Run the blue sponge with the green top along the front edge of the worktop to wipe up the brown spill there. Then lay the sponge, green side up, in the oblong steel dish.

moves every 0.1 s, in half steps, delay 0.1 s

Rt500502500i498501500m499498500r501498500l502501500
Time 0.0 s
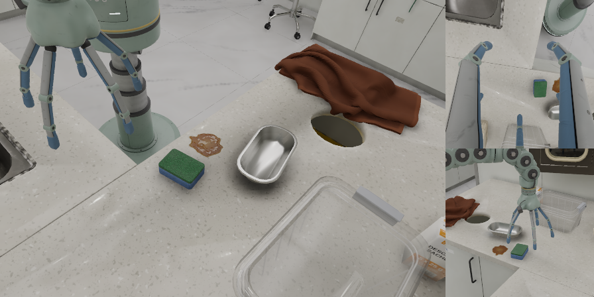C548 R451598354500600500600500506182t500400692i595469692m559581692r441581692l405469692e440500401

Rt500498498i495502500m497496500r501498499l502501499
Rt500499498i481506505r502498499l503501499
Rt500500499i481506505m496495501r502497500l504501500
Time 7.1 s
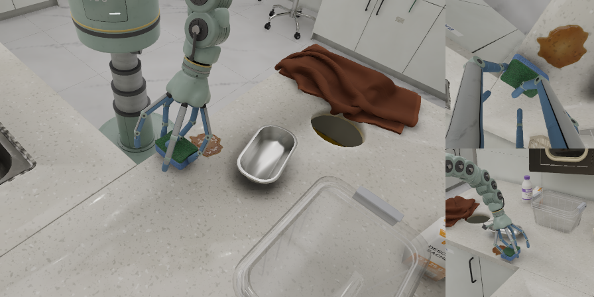C548 R487642370476593473551489415107t500451692i482506670m530541692r453564692l425476692e483530418

R536520540
R541510546
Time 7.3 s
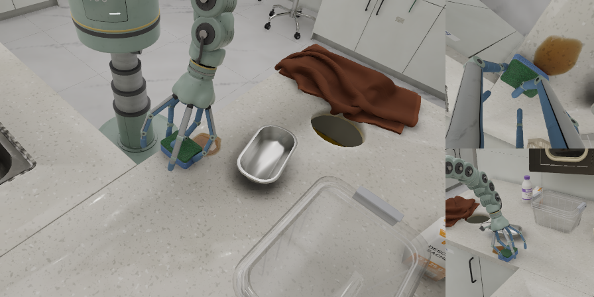C548 R490645374476593473551489415107t500451692i482506670m530541692r453564692l425476692e485532420

R546504551
R546502551
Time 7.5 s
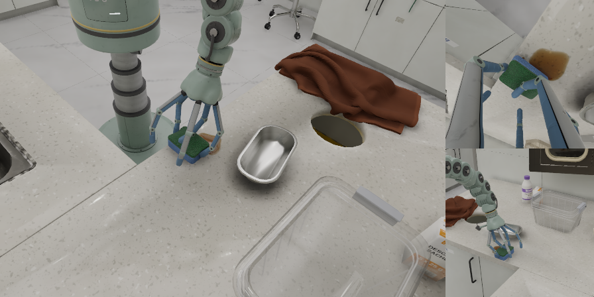C548 R495646379476593473551489415107t500451692i482506670m530541692r453564692l425476692e488533423

R546502551
R547502553
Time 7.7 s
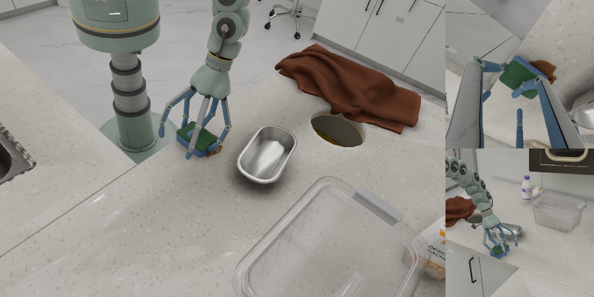C548 R499646384476593473551489415107t500451692i482506670m530541692r453564692l425476692e492533427

R548500550
R548500541
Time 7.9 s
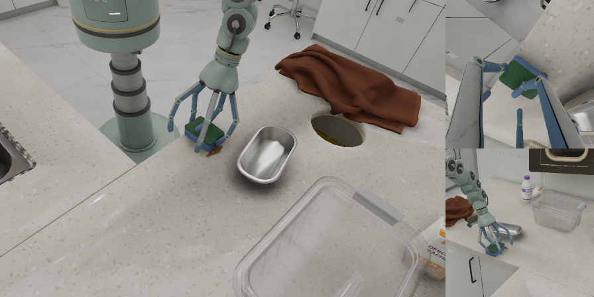C548 R504646389476593473551489415107t500451692i482506670m530541692r453564692l425476692e495533431

R548502528
R544502498
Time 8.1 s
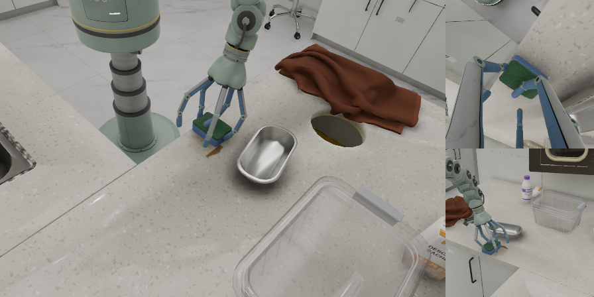C548 R509646394476593473552489415107t500451692i482506670m530541692r453564692l425476692e498533434

R533500468
R503502452
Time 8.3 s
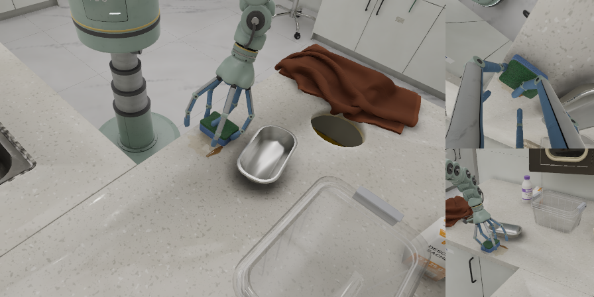C548 R514646393476593473551489415106t500451692i482506670m529541692r453564692l425476692e500536434

R475500446
R458502443
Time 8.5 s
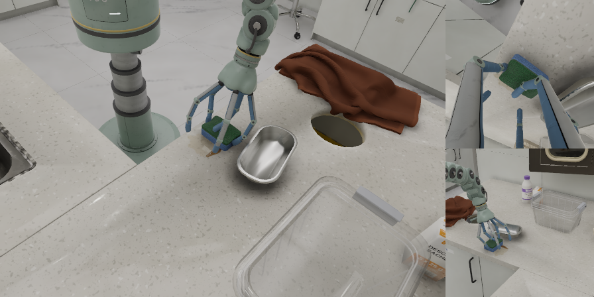C548 R513646388476593474551489415106t500451692i482506670m529540692r453564692l425476692e500539432

R454502445
R453502447
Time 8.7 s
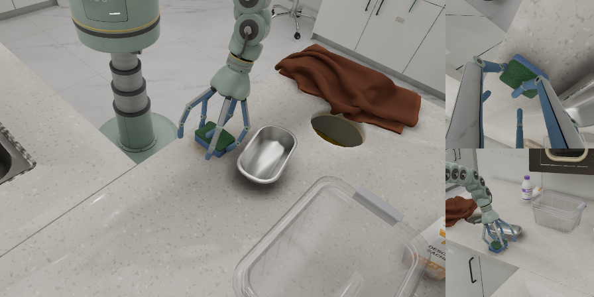C548 R509646382476593474551489415106t500451692i482506670m529540692r453564692l425476692e497539428

R453500447
R454494449
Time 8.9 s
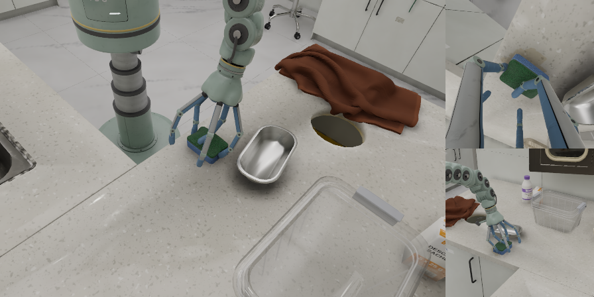C548 R504646376476593474551489415106t500451692i482506670m529541692r453564692l425476692e493539424

R456484453
R464474460
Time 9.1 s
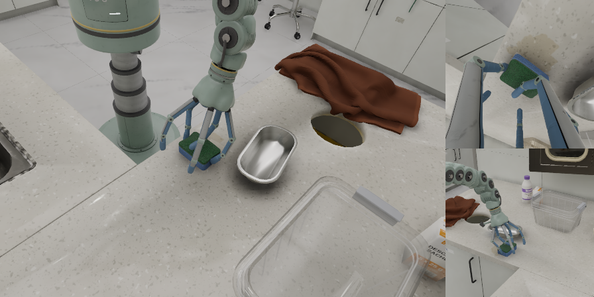C548 R499645371476593474551489415107t500451692i482506670m530541692r453564692l425476692e490539421

R476472470
R487480482
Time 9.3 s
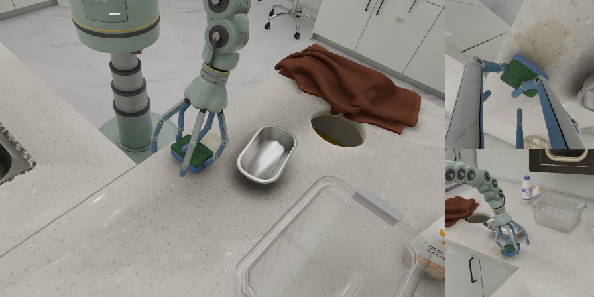C548 R496642367476593474551489415107t500451692i482506670m530541692r453564692l425476692e487537418

hold
hold
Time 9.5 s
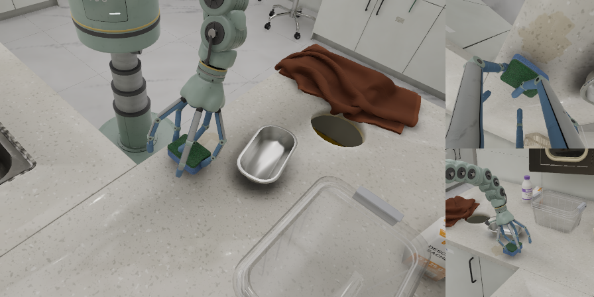C548 R494641365476593473551489415107t500451692i482506670m530541692r453564692l425476692e486535417

hold
hold
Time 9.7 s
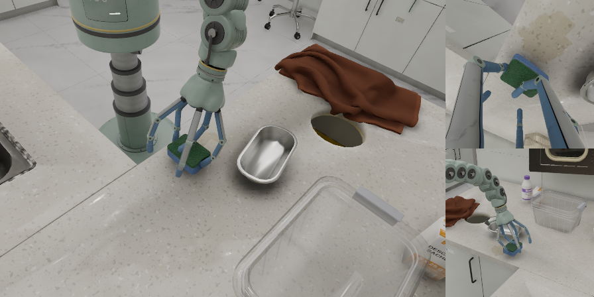C548 R494641366476593473551489415107t500451692i482506670m530541692r453564692l425476692e486535417

R514488502500486500500
R529476503500472500500
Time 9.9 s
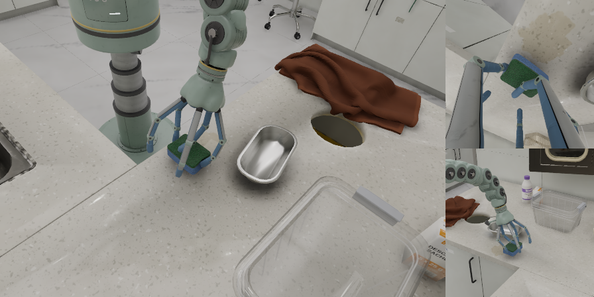C548 R495641366476593473552489415107t500451692i482506670m530541692r453564692l425476692e486535417

R535470507500464500500
R537472506500464500500
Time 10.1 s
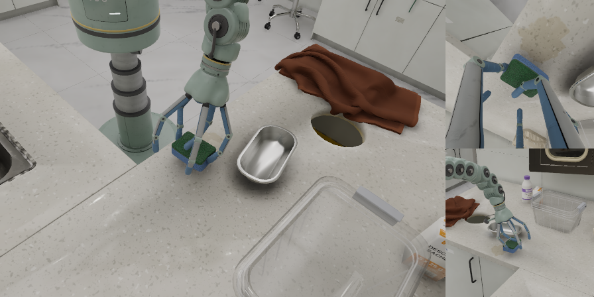C548 R498638366480593470562489422107t500451692i482506670m530541692r453564692l425476692e487532418

R537472502500462500500
R538478503500462500500
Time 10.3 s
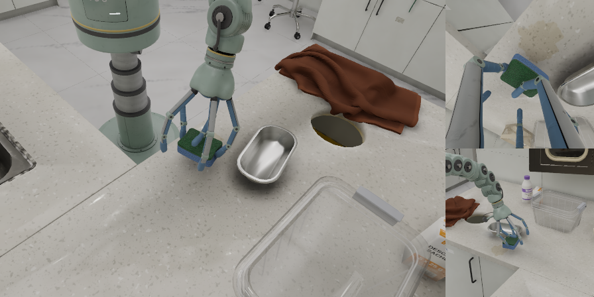C548 R503634366484593468572489432107t500451692i482506670m530541692r453564692l425476692e487528420

R534484505500462500500
R537486506502464499500
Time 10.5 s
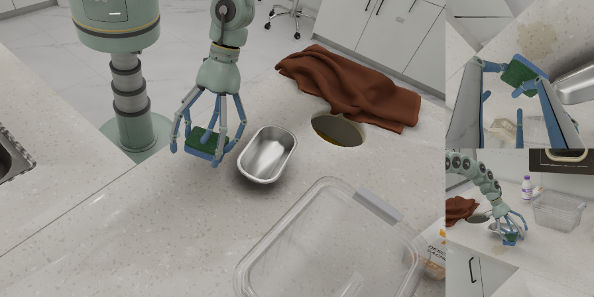C548 R507632366488593466581489442107t500451692i482506670m530541692r453564692l425476692e488526422

R539486503502462499500
R539488503500462500500
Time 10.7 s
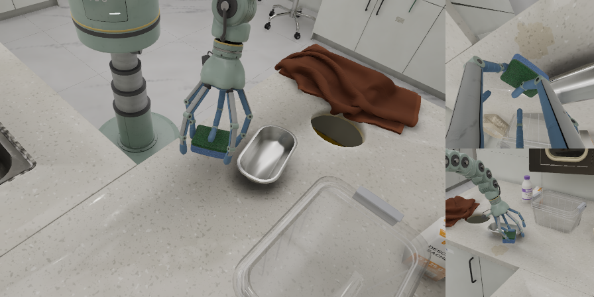C548 R511631367493593465588489454107t500451692i482506670m530541692r453564692l425476692e488524423

R537492502500462500500
R536494504500462500500
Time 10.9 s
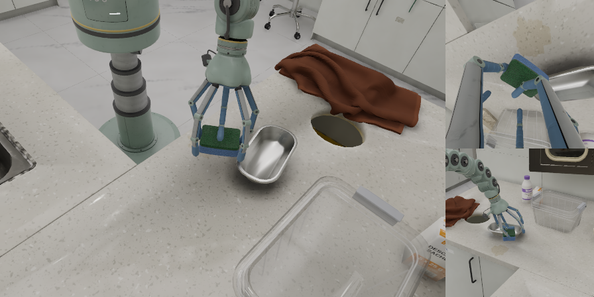C548 R515630367498593464594489467107t500451692i482506670m530541692r453564692l425476692e488523424

R538498503499462498500
R538500503499462498500
